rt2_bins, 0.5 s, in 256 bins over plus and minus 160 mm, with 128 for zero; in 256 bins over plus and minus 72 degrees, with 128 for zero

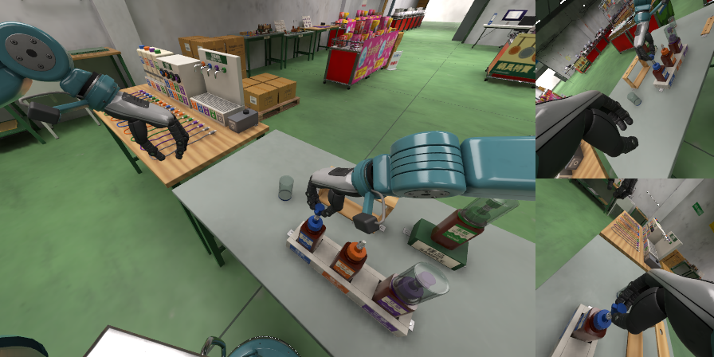R 425 -50 1003, 2 0 -100, 70 72 1, 13, tips 16 32 124, 24 60 126, 6 59 125. L 437 309 1093, 0 0 -100, -57 82 0, 22, tips 15 -29 124, 24 -65 126, 7 -65 126. Base. Head 12 45. Camera 157 17 1342, 70 15 -70, 21 -98 0

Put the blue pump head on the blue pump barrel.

0 128 128 124 128 128 128 255 128 128 128 128 128 128 128 128 128 128 128 128 128 128 128 197 128 128 128 128 128 128 128 128 128 128 128 128 128 128
